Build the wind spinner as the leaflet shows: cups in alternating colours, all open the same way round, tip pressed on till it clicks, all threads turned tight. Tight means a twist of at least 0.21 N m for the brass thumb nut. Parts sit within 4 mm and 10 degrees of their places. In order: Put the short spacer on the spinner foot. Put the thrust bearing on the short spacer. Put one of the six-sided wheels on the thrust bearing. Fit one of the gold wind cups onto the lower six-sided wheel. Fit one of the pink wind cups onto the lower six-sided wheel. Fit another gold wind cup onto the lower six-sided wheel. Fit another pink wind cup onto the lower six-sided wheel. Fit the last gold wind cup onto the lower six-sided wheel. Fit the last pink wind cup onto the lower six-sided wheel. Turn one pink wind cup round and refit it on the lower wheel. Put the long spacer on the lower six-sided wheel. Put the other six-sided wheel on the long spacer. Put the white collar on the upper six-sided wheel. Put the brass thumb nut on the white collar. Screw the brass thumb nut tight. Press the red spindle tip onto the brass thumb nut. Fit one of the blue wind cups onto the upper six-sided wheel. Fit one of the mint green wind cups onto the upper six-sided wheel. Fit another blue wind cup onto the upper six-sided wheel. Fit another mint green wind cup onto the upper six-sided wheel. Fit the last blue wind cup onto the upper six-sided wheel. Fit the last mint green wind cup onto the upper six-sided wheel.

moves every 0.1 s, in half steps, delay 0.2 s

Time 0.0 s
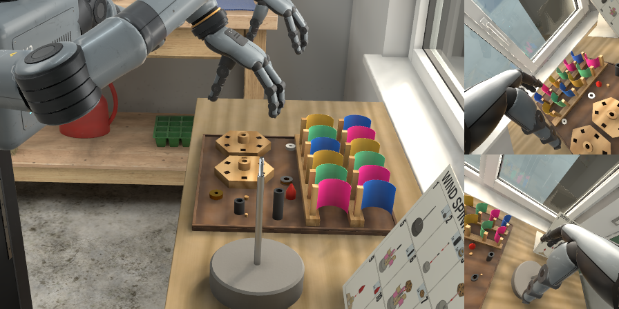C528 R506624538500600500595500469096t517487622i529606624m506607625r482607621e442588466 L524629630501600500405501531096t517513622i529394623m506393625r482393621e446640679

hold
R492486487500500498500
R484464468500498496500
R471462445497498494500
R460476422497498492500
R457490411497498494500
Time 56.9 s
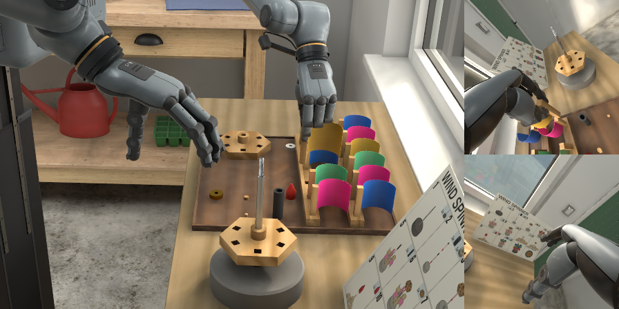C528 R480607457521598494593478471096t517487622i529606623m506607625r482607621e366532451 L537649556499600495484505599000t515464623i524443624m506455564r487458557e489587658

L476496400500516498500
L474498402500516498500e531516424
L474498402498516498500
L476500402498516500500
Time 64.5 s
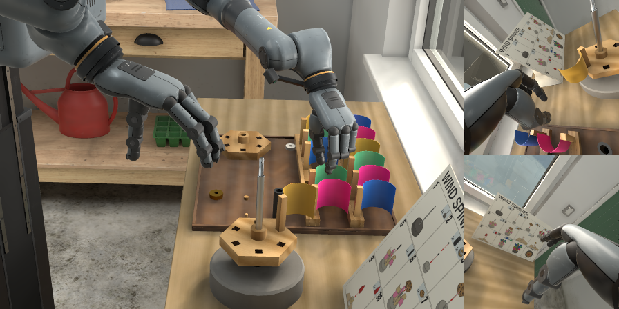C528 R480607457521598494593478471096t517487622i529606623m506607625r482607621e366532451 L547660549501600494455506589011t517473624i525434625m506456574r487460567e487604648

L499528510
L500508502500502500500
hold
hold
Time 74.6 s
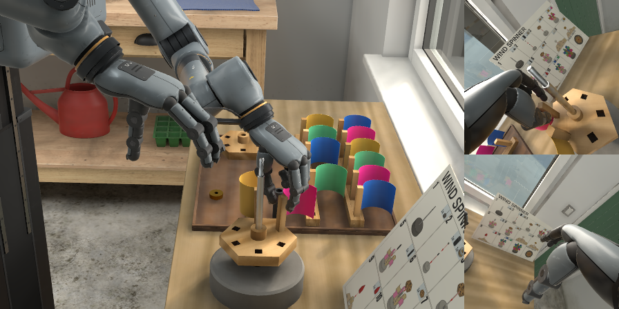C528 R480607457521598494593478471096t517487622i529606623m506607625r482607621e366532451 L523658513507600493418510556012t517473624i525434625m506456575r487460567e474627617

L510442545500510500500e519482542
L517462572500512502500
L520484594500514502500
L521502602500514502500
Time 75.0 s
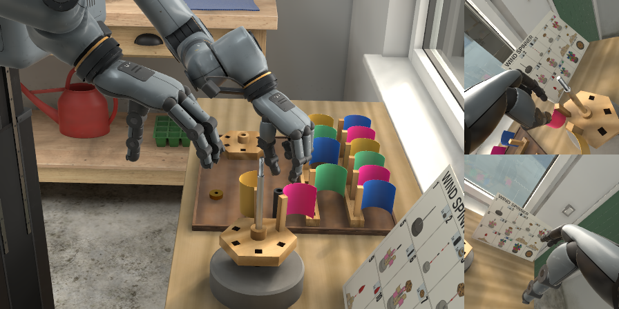C528 R480607457521598494593478471096t517487622i529606623m506607625r482607621e366532451 L525646520507599493421510560012t517473624i525434625m506456575r487460567e477625621

L521512602500514502500
L520520600500514502500
L520522598502512500500
L522522598502512500500
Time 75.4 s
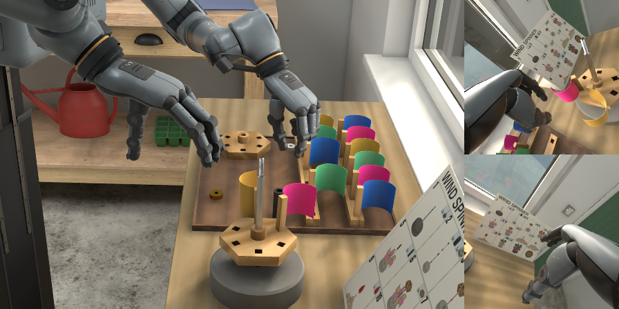C528 R480607457521598494593478471096t517487622i529606623m506607625r482607621e366532451 L529647543505600492428509569012t517473624i525434625m506456575r487460567e474620641

L522524600500512502500
L520524600500512502500
L520524600500514502500
L522524600500514500500
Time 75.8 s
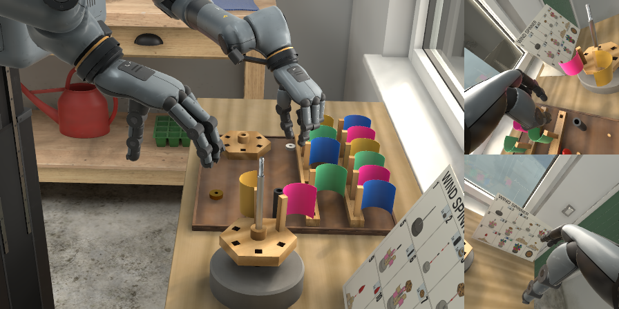C528 R480607457521598494593478471096t517487622i529606623m506607625r482607621e366532451 L534652565504600492435508575012t517473624i525434625m506456575r487460567e467611660

L522522598500512500500
L520522598502512502500
L520524600502512502500
L522524600500514502500
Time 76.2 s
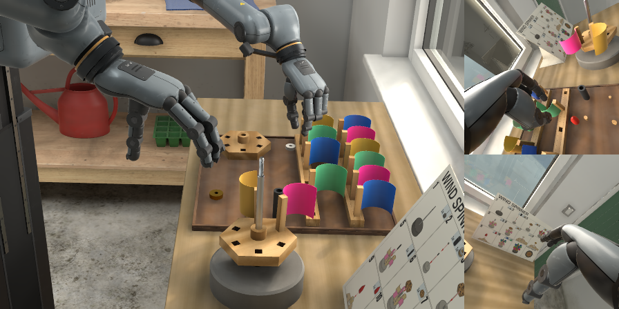C528 R480607457521598494593478471096t517487622i529606623m506607625r482607621e366532451 L538657584503600492442508581012t517473624i525434625m506456575r487460567e463596672

L522524600500514502500
L520522598502514500500
L518522597502514500500
L518522599500514502500
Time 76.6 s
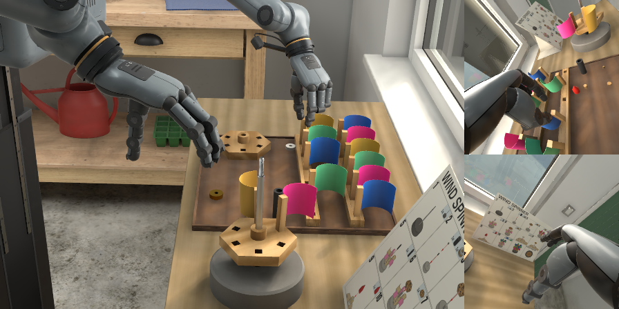C528 R480607457521598494593478471096t517487622i529606623m506607625r482607621e366532451 L543662606501600493451507587012t517473624i525434625m506456575r487460567e462584677

L520522594500514502500
L518520580502512502500
L513514561502510500500
L506508534
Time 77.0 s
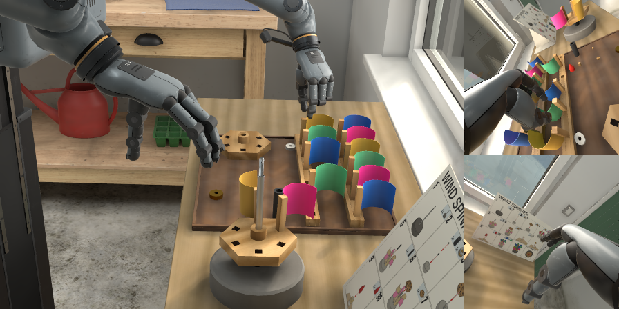C528 R480607457521598494593478471096t517487622i529606623m506607625r482607621e366532451 L548668630500600493461507592012t517473624i525434625m506456575r487460567e461587677

hold
hold
hold
L494518499
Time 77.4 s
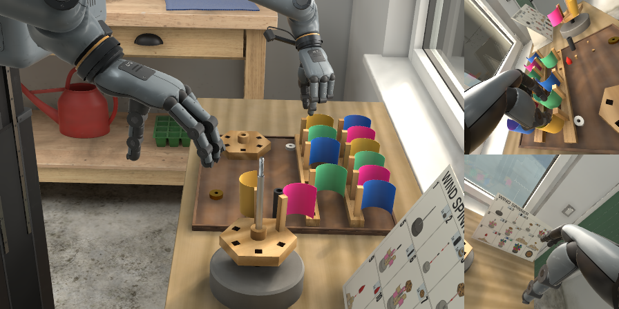C528 R480607457521598494593478471096t517487622i529606623m506607625r482607621e366532451 L549669637500600493464506593012t517473624i525434625m506456575r487460567e462590675

L488538499500498502500
L490542501
L496534500t500497500i500504500
L498532500t500495500i500507500
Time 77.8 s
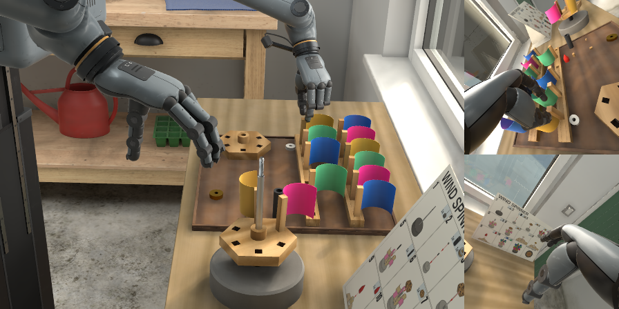C528 R480607457521598494593478471096t517487622i529606623m506607625r482607621e366532451 L547674637499600493463506593012t517473624i525434625m506456575r487460567e461592675

L500530498t500495500
L500518500t500495500i500507500
Lt500495500i500507500
Lt499495500i499507500
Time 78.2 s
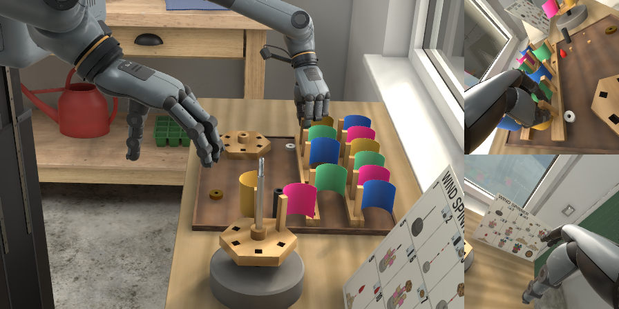C528 R480607457521598494593478471096t517487622i529606623m506607625r482607621e366532451 L547681636499600493463506593004t517468624i525440625m506456575r487460567e462597672

Lt500496498i499506497
Lt501489496i499513494m500500497r500500498
Lt503482493i499518491r500500497
Lm500500497r500500497
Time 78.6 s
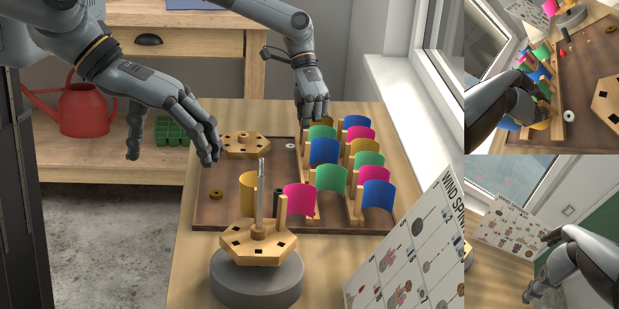C528 R480607457521598494593478471096t517487622i529606623m506607625r482607621e366532451 L547681636499600494463506593001t516467624i524444626m506456575r487460567e462597672

Lt503482494i498519492m500500497r500500497
Lm500500497r500500497
L500496502t504482494m500500497r500500497
Lm500500497r500500497
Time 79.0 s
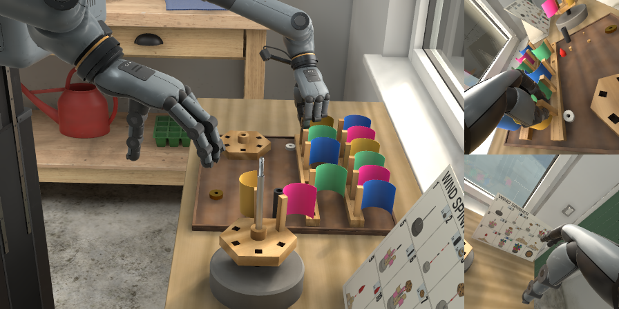C528 R480607457521598494593478471096t517487622i529606623m506607625r482607621e366532451 L547681636499600494463506593000t516466623i524444625m506456570r487460563e462597672

hold
Lm500500497r500499497
L500498500
L500496500
L500494500m500499498r500499499
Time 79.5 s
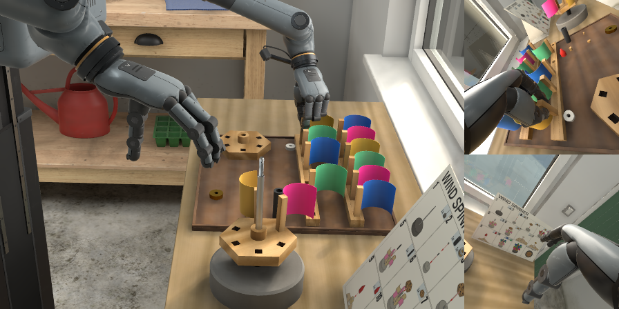C528 R480607457521598494593478471096t517487622i529606623m506607625r482607621e366532451 L547681637499600493463506593000t516465623i524444625m506456566r487459559e462597672

L500492500
L498488500
L498484500e499482508
L498480500
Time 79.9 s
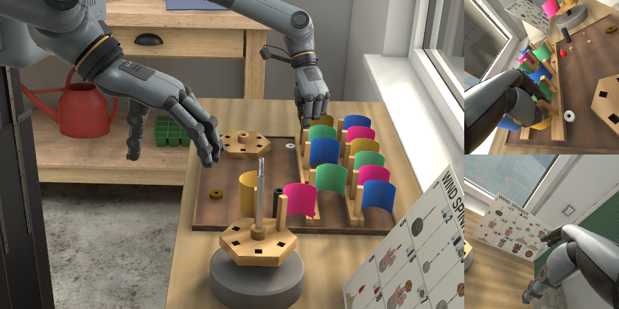C528 R480607457521598494593478471096t517487622i529606623m506607625r482607621e366532451 L547681637499600494463506593000t516465623i524444625m506455564r487458557e462596673

L500472500
L498464500
L498448496
L499428488500502500500
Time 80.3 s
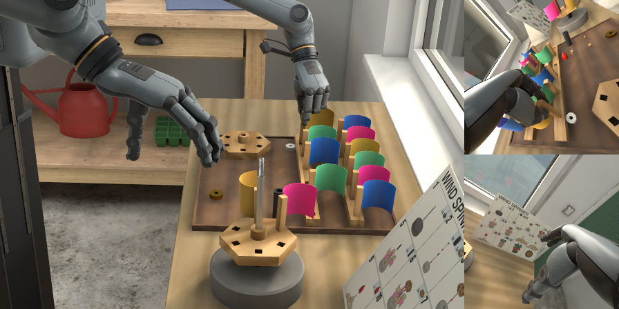C528 R480607457521598494593478471096t517487622i529606623m506607625r482607621e366532451 L547676637500600494463506593000t515465623i524444625m506455564r487458557e461593675

L497416472500506500500
L492416453500508500500t506483494i498519491r500499500
L488424433500508500500e505448509
L486438417500510500500e514458502
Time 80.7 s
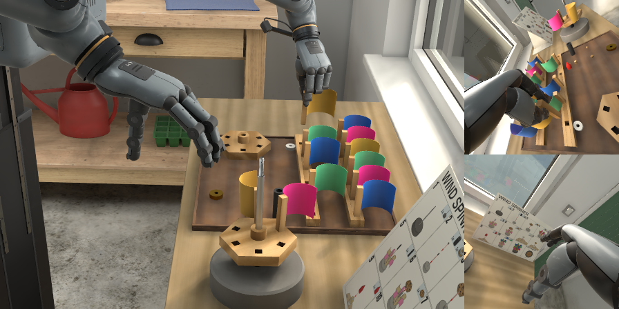C528 R480607457521598494593478471096t517487622i529606623m506607625r482607621e366532451 L546663635500600494464506593000t515465623i524445625m506455564r487458557e460584678

L485452409500510500500
L486464403500510500500
L484472401500510500500
L484476399498510500500
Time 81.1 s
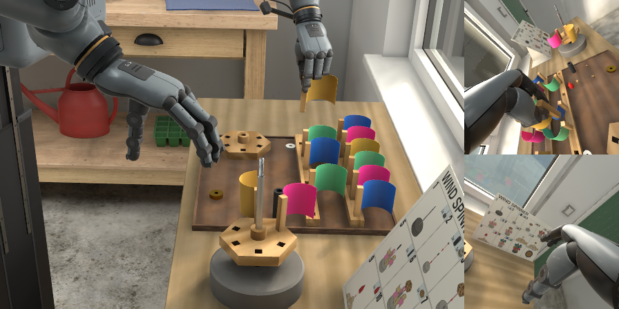C528 R480607457521598494593478471096t517487622i529606623m506607625r482607621e366532451 L543647616500600495472505596000t516466623i524445625m506455564r486457557e462575679

L484480399498510500500
L483480397500510500500
L483480397500510498500
L483480397498510498500
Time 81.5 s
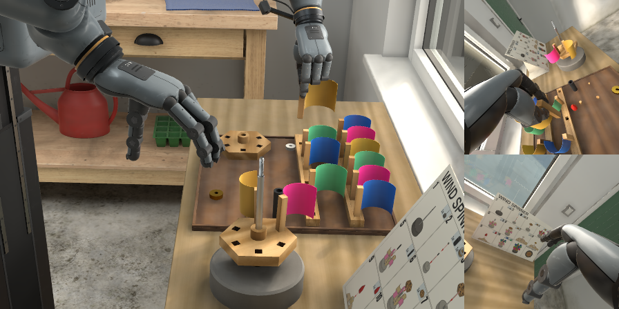C528 R480607457521598494593478471096t517487622i529606623m506607625r482607621e366532451 L539641594499600495479505598000t516466623i524445625m506455564r486457557e469578675

L481480397498510500500
L482480399500510500500
L484480399500508498500
L484480399498508498500
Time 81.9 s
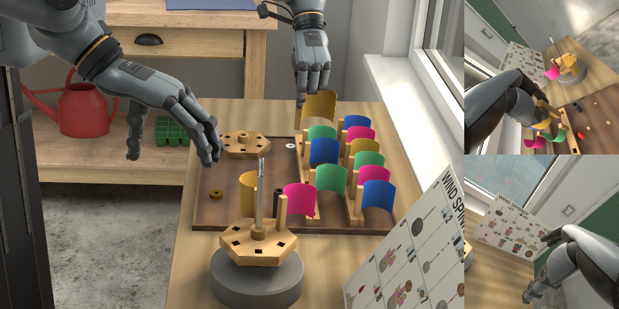C528 R480607457521598494593478471096t517487622i529606623m506607625r482607621e366532451 L536638574499600495486505599000t516466623i524445625m506455564r486457557e479586667

L481480397498510498500
L484480399500510500500t507482494
L484480399500510500500
L484482399500510498500
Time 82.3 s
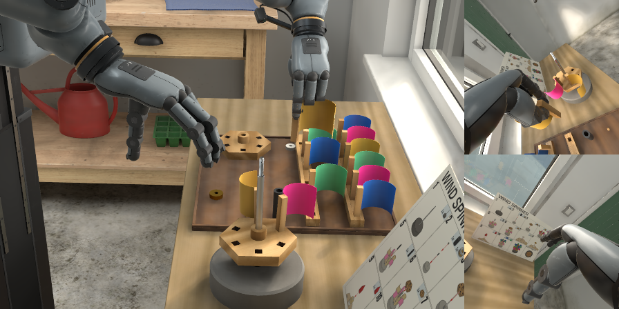C528 R480607457521598494593478471096t517487622i529606623m506607625r482607621e366532451 L532633549499600495494505600000t516466623i524445625m506455564r486457557e490593653

L481488397500510498500
L481498397498510498500e530504414
L482516401498510498500
L485540411498510498500
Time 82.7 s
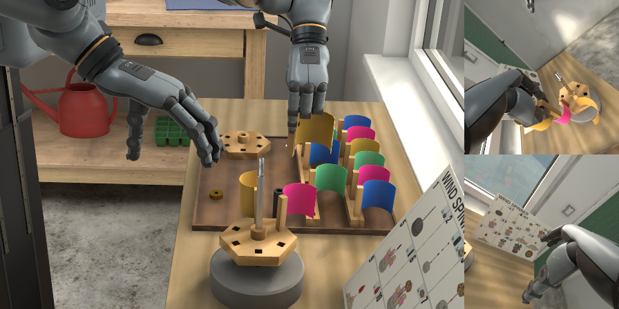C528 R480607457521598494593478471096t517487622i529606623m506607625r482607621e366532451 L528629526499600496502504600000t517466623i524445625m506455564r486457557e499596634

L487564427498508498500
L492582449498506500500
L494584470498504500500
L499576488498502498500
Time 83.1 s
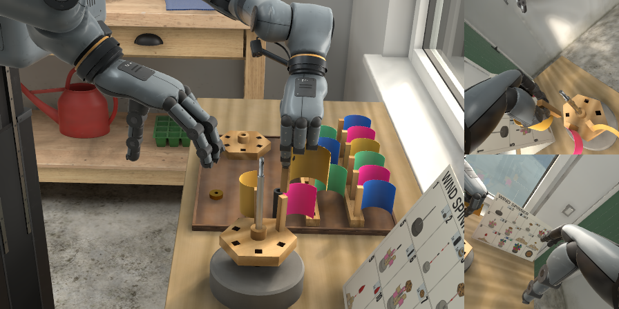C528 R480607457521598494593478471096t517487622i529606623m506607625r482607621e366532451 L525638506499600496509504599000t517466623i524445625m506455564r486457557e501599616

L500552498500502498500
L500522502
hold
hold
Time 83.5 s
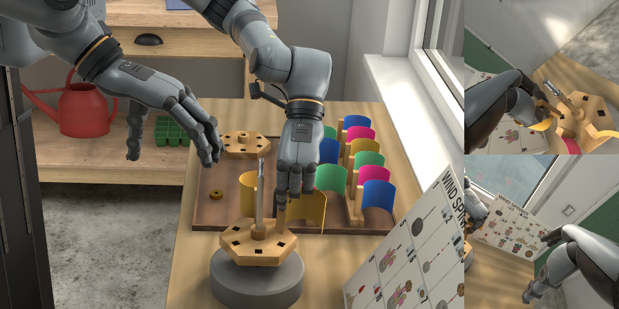C528 R480607457521598494593478471096t517487622i529606623m506607625r482607621e366532451 L524653501499600496512504599000t517466623i524445625m506455564r486457557e499604611

L500500500
L500504500498504500500
L498510498498512498500
L498514498498518498500
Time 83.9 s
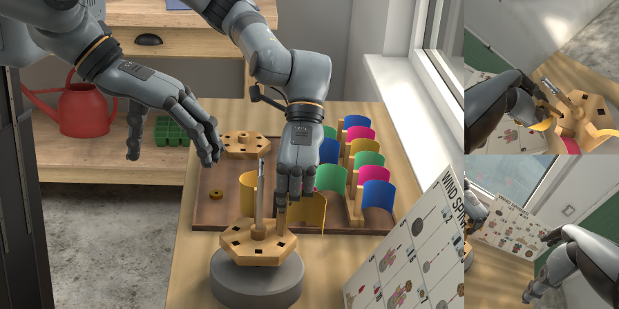C528 R480607457521598494593478471096t517487622i529606623m506607625r482607621e366532451 L524654501499600495513505599000t517466623i524445625m506455564r486457557e498604611

L500514498498518498500
L500512498498514498500t504482494
L500510500
L500508500500496500500
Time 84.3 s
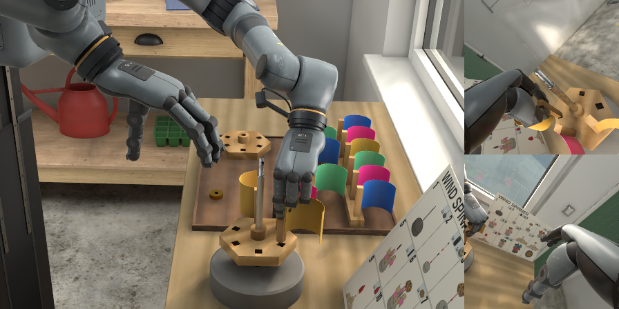C528 R480607457521598494593478471096t517487622i529606623m506607625r482607621e366532451 L524657501500600494525506597000t517466623i524445625m506455564r486457557e498604609

L498506500500490500500
L498504500500488500500
L500504502500486500500
L500504500
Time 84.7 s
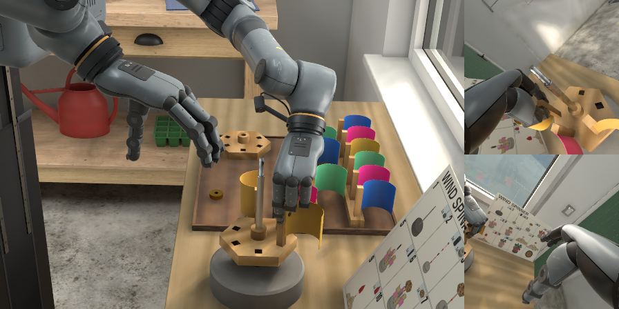C528 R480607457521598494593478471096t517487622i529606623m506607625r482607621e366532451 L524658501500600494522506597000t517466623i524445625m506455564r486457557e498605609

L500510500500502500500
L502514500500508500500
L500514500500506500500
L500510502500500500500
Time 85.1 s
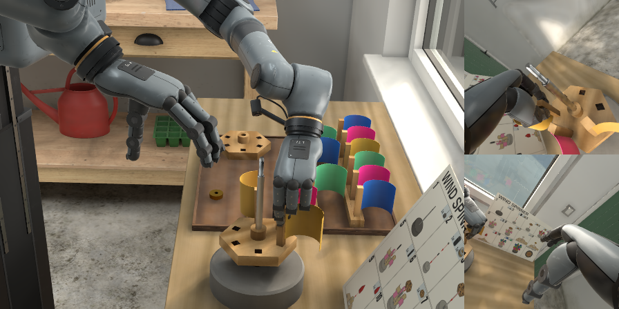C528 R480607457521598494593478471096t517487622i529606623m506607625r482607621e366532451 L524660501500600493518506598000t517466623i524445625m506455564r486457557e497606609

L503504506500490500500
L503500510500478500500
L504500514500470500500
L506500513500466500500
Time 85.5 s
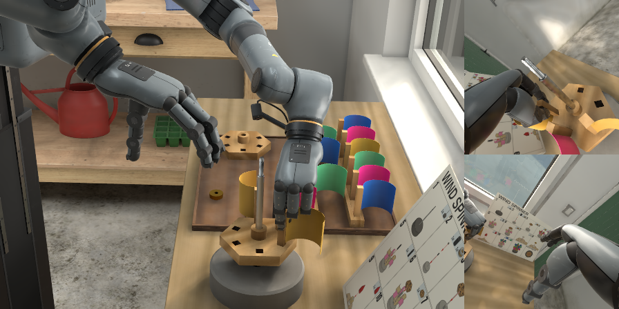C528 R480607457521598494593478471096t517487622i529606623m506607625r482607621e366532451 L524662501500600494518506598000t517466623i524445625m506455564r486457557e497607609

L504500514500466500500e487516526
L502502514500466500500
L502502514500466500500
L500500514500466498500
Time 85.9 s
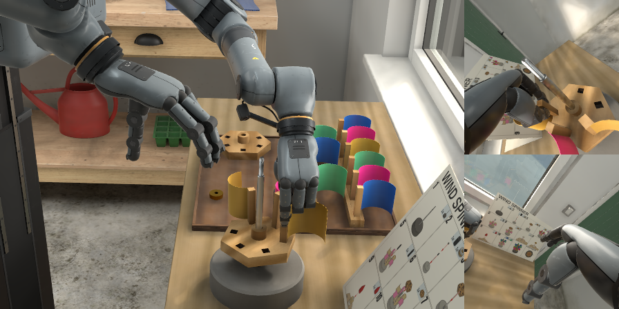C528 R480607457521598494593478471096t517487622i529606623m506607625r482607621e366532451 L525662504502600494489506599000t517466623i524445625m506455564r486457557e494610615

L500500514500464498500
L500500514500464500500
L498500514500466500500
L498502514502466500500
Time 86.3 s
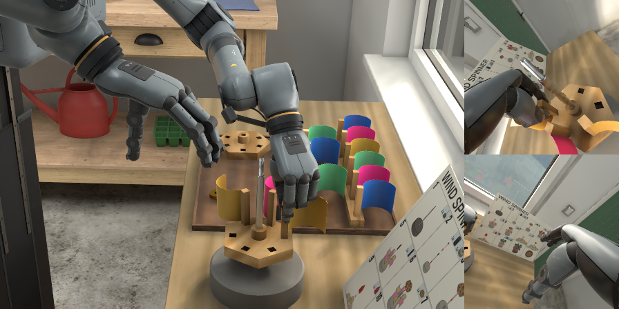C528 R480607457521598494593478471096t517487622i529606623m506607625r482607621e366532451 L526662507504600494466507594000t517466623i524445625m506455564r486457557e488616618

L496500515502466500500
L494500513500466500500
L494500513500466500500
L493500511502470500500
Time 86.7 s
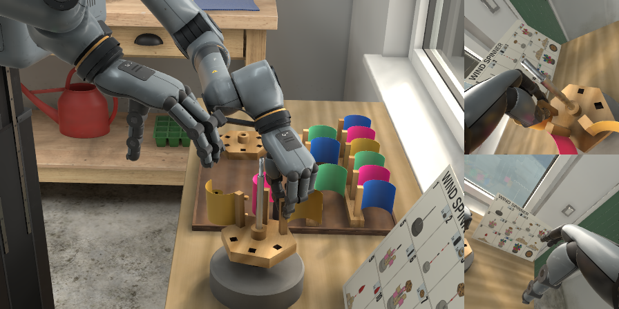C528 R480607457521598494593478471096t517487622i529606623m506607625r482607621e366532451 L525662511505600495442507582000t517466623i524445625m506455564r486457557e482622619

L495502509502478498500
L498500504500486498500
hold
hold
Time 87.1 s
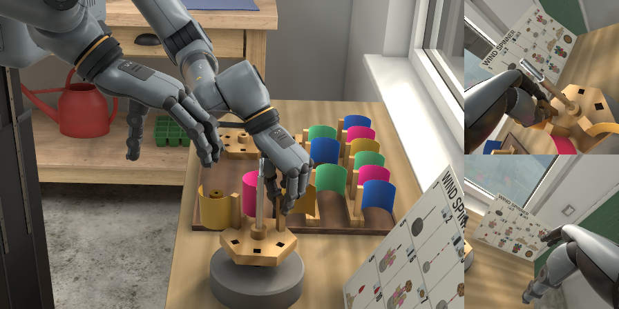C528 R480607457521598494593478471096t517487622i529606623m506607625r482607621e366532451 L524662513506600496426507567000t517466623i524445625m506455564r486457557e476626617

hold
hold
L498502500
hold
L500502498
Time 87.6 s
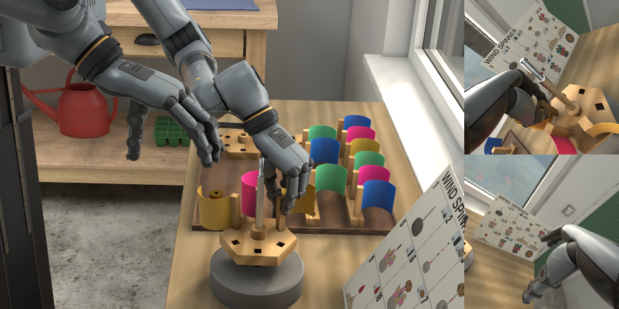C528 R480607457521598494593478471096t517487622i529606623m506607625r482607621e366532451 L524662513506600496424507565000t517466623i524445625m506455564r486457557e476626617

hold
hold
hold
Lt502491497i499510496
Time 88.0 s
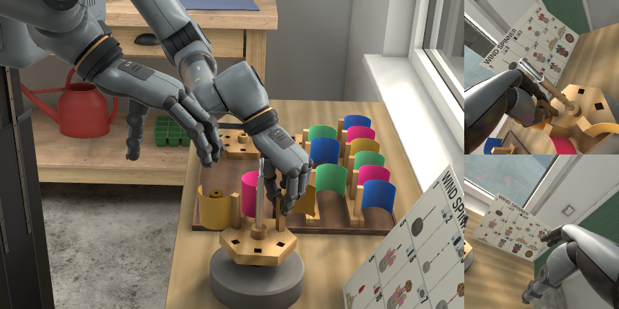C528 R480607457521598494593478471096t517487622i529606623m506607625r482607621e366532451 L524662513506600496424507565000t517466623i524445625m506455564r486457557e476626617

Lt501500500i500501500
Lt500501500i500499500
Lt500501500i500499500
Lt500502500i500498500
Lt500503500i500498500
Lt501508500i501491499m500501504r500501504
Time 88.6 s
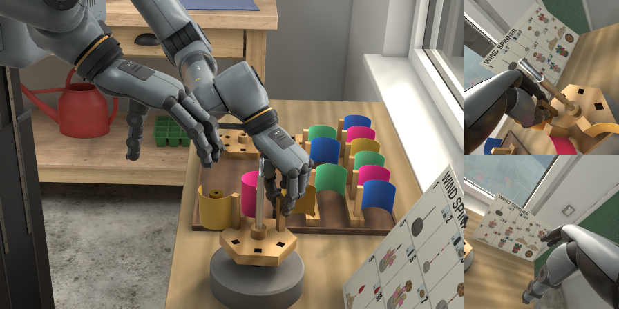C528 R480607457521598494593478471096t517487622i529606623m506607625r482607621e366532451 L524662513506600496424507565003t516468624i524443626m506455564r486457557e476626617

Lt501505500i501492499m500500506r500501505
Lt501502500m500500506r500501505
Lt500499500i500498500m500500506r500501505
L500494500m500501505r500501504
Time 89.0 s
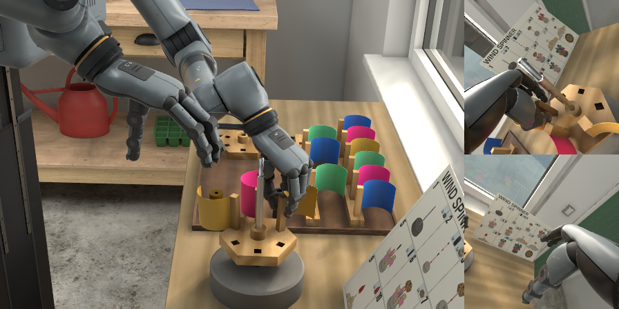C528 R480607457521598494593478471096t517487622i529606623m506607625r482607621e366532451 L524662513506600496424507565012t517474624i525436625m506456567r487458560e476626617

L500484502m500501504r500501504
L500472502e512492501
L500460500m500500501e516488498
L505448507500502502500
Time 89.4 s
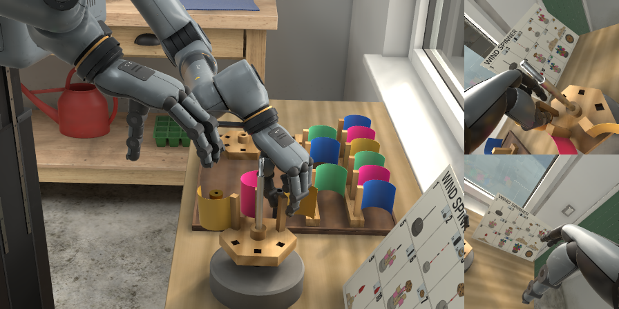C528 R480607457521598494593478471096t517487622i529606623m506607625r482607621e366532451 L524661513506600496424507565012t517473624i525434625m506456574r487459566e476626617

L517438520500508502500
L531450539500512500500
L548480563500516500500
L560508575500518502500
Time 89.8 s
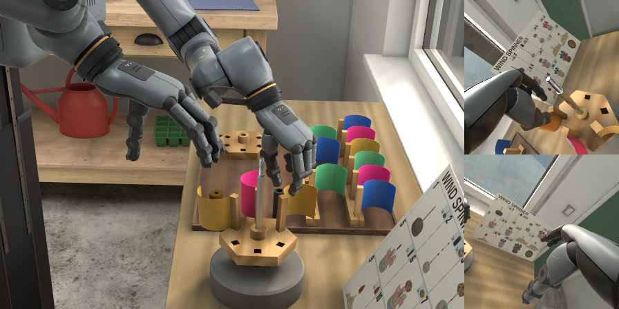C528 R480607457521598494593478471096t517487622i529606623m506607625r482607621e366532451 L525649515506600496426507567012t517473624i525434625m506456575r487460567e480623619

L560526577498518502500
L560536577498516502500
L560538575500516502500
L560536575500518500500
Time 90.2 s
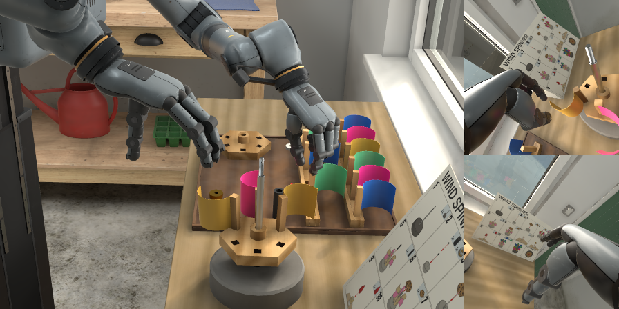C528 R480607457521598494593478471096t517487622i529606623m506607625r482607621e366532451 L537649530504600495435507576012t517473624i525434625m506456575r487460567e482618632

L560536575498518500500
L560536575498516502500
L560536575500516502500
L560536575500518500500
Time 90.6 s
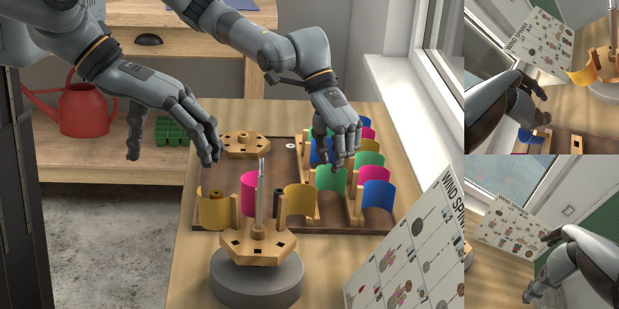C528 R480607457521598494593478471096t517487622i529606623m506607625r482607621e366532451 L549657545503600495445506583012t517473624i525434625m506456575r487460567e483612642

L557536574498518500500
L553532568498516500500
L543524555500514500500
L526516535
